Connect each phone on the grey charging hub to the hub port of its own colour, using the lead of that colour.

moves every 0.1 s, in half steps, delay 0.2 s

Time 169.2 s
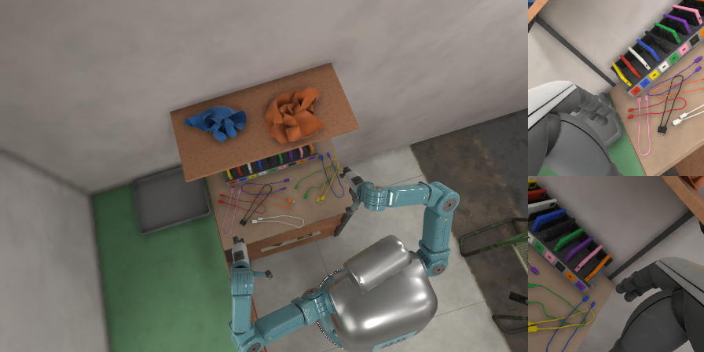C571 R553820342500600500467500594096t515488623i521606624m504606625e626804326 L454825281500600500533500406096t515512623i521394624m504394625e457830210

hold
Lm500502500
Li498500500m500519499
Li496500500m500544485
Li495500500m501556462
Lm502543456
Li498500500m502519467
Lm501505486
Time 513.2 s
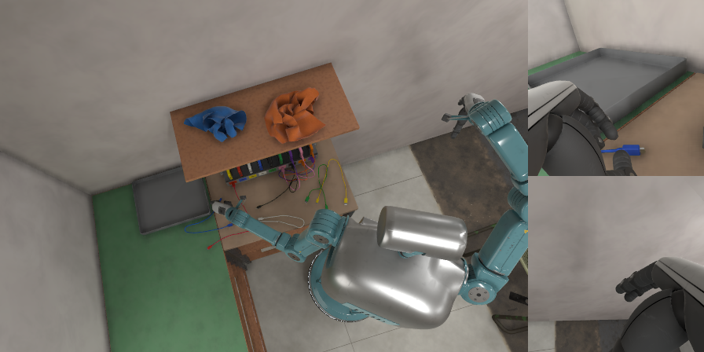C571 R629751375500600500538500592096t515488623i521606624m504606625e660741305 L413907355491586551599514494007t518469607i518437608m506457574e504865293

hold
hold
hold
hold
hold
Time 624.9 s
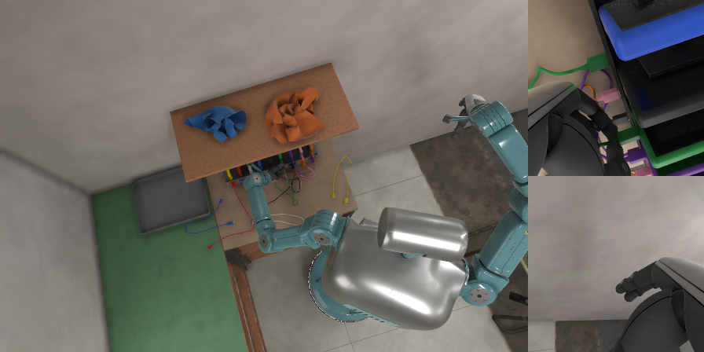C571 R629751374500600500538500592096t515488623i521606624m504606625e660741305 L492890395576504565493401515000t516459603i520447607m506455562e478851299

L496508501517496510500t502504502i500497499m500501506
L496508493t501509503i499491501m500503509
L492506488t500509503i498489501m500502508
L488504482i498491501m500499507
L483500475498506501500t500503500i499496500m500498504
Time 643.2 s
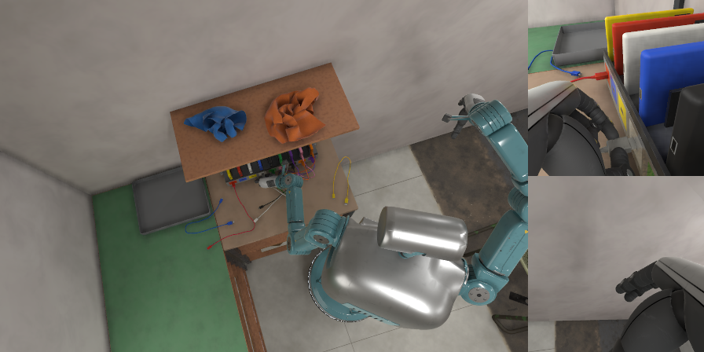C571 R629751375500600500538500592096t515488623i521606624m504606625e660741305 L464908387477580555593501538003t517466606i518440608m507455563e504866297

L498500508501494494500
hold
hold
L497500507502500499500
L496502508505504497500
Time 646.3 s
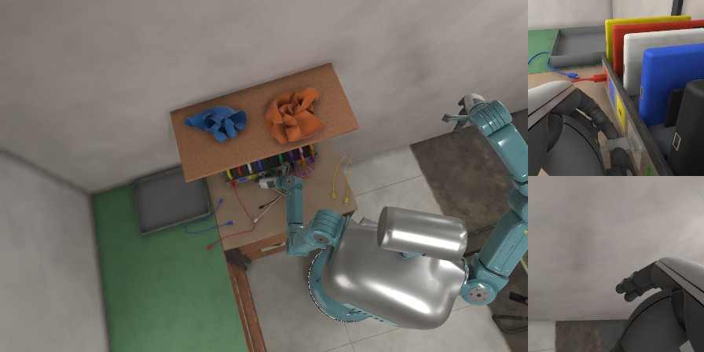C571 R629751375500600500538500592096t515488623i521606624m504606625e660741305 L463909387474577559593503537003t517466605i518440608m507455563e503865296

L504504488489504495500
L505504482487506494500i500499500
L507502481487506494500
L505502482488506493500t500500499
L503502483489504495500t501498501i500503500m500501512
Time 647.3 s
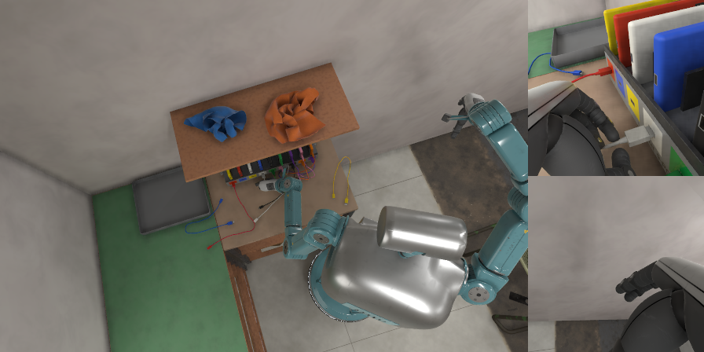C571 R629751375500600500538500592096t515488623i521606624m504606625e660741305 L465910382482585550595501531002t518466607i518441608m507456574e501864293

L499500503t500498500i501506499
Lt500497500i500500499
Lt500501499i500501499
Lt501497497i501505497m500500499
Lt501494496i502509495m500500497
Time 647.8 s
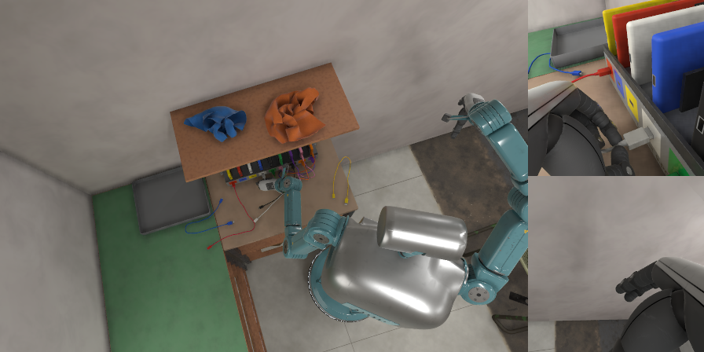C571 R629751375500600500538500592096t515488623i521606624m504606625e660741305 L465910382482585549595501532000t518463607i519446608m507456575e501864294

Lt501490495i502511494
Lm500500497
Lm500500497
L501500504t501489494i501511493m500500497
L498500508i502511493m500500497
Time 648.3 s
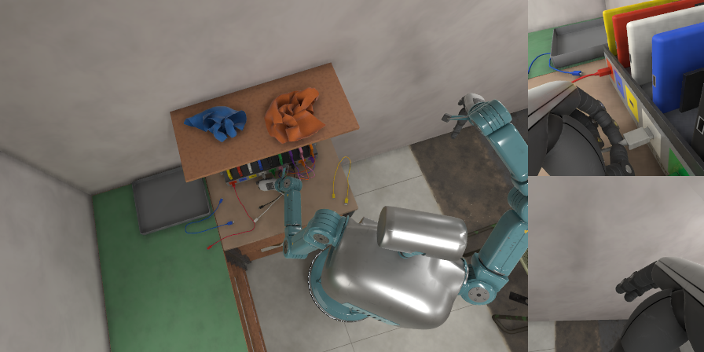C571 R629751375500600500538500592096t515488623i521606624m504606625e660741305 L465910382482585550595501532000t518462605i520449607m507456572e501864294

L496498512m500500497
L496498515m500500497
L495498518m500500497
L495498521500498500500m500500497
L494496523
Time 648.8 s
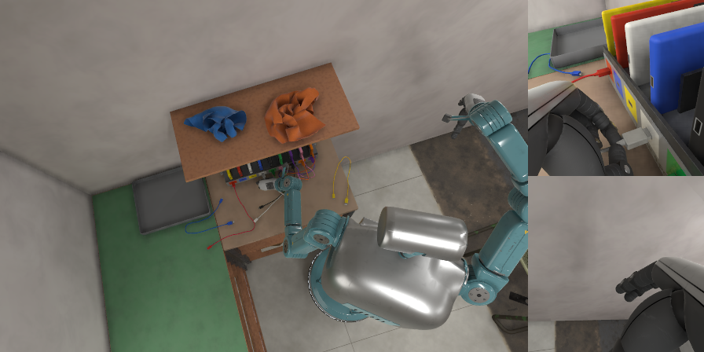C571 R629751375500600500538500592096t515488623i521606624m504606625e660741305 L465910383482585549595502532000t517462604i519449607m507456567e501864294

L495496525500498500500t502490496m500499498
L496496529502498499500
L496498529500496500500
L495494532
L493492533503498501500
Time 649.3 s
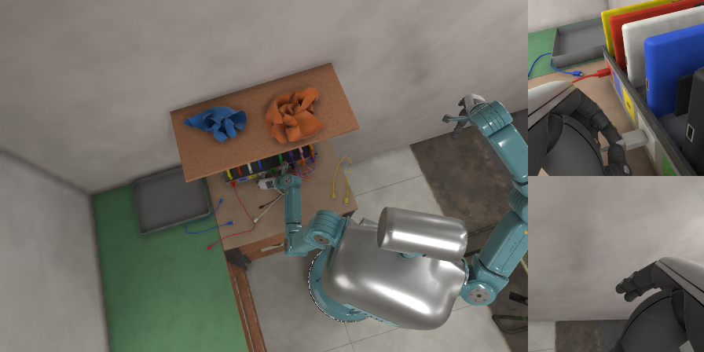C571 R629751375500600500538500592096t515488623i521606624m504606625e660741305 L464910383481586548594501534000t516461604i519449606m507455563e502865297

L493492533503500501500
L495492532
hold
hold
L497492524501508502500i502511495
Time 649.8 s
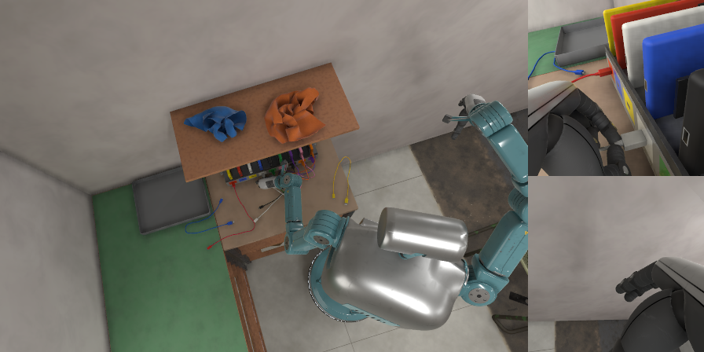C571 R629751374500600500538500592096t515488623i521606624m504606625e660741305 L464910384480586548593501537000t516461604i519448606m507455563e502865298

L500494514501512502500t503496499i501504498m500501503
L500498507500510500500t502504502i499493500m500503505e483494490
L503498501t502508502i498488501m500501509
L504492495500502500500t502509502i498488501m500501508
L506486487t502509502i499490501m500500502
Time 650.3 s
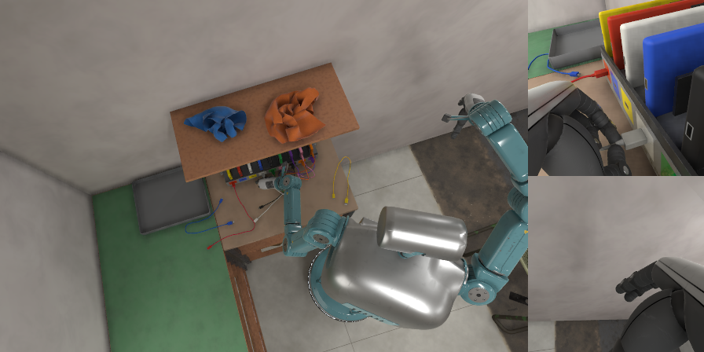C571 R629751375500600500538500592096t515488623i521606624m504606625e660741305 L464910384482585550595502532000t516464606i519443607m507457568e500864295

L507478474499496498500t501504500i500497500m499500502
L510472464499486498500t500501500m499499502
L515476454499468498500i500502500e507502493
L518482447500450500500t500497500i500503500e519508511
L514486449500438500500t500498499i500502499e539514529
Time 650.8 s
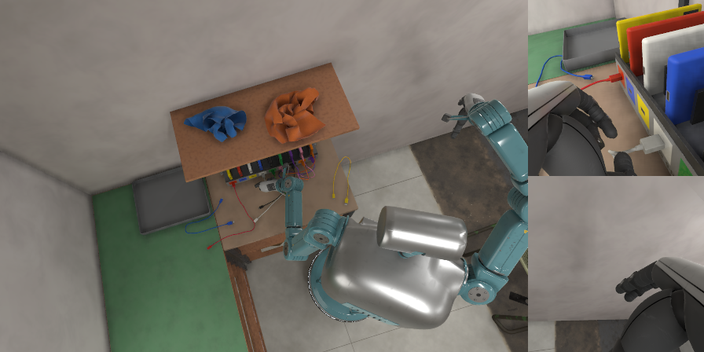C571 R629751375500600500538500592096t515488623i521606624m504606625e660741305 L466904378479585548592501538010t518471607i518435608m506457573e501864292

L512492456499432498500t500495498i501505498m500500498e553518546
L509494463499430498500t500501500i500501500m501500500e551514558
L508494466499430498500t500498499i501504499m500500499
L505492468500430500500t500501501i500499501m500500501e565508567
L504492466500430500500t500499500i500502500e590504577
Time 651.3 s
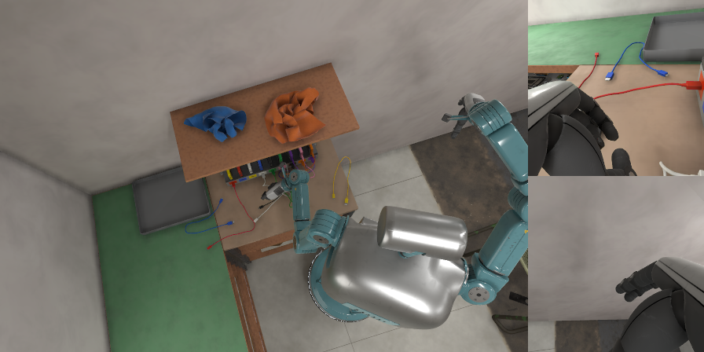C571 R629751375500600500538500592096t515488623i521606624m504606625e660741305 L468901365458585530557500582006t518468606i518438607m506456573e511867299

L505492465499432498500t500501501i499499501m500500501e598494586
L507496464499432498500e583482589
L500506468499436498500e551476584
L494516473500442500500i500499500e521476575
L485524481500456500500e503478558
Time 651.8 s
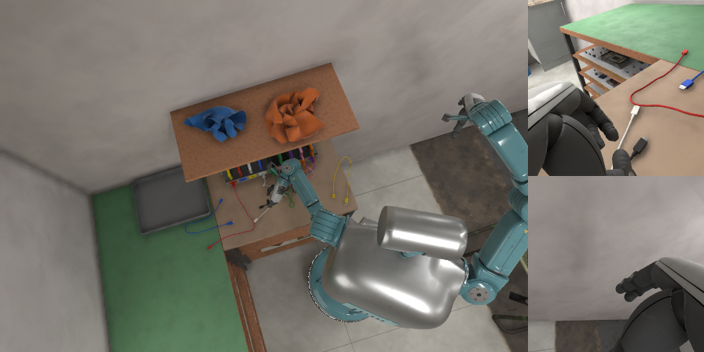C571 R629751375500600500538500592096t515488623i521606624m504606625e660741305 L470900354450586497494500600006t518468606i518438608m506457574e533865323

L483528490500472500500e494482545
L489520498500486500500e495490525
hold
hold
L500498500
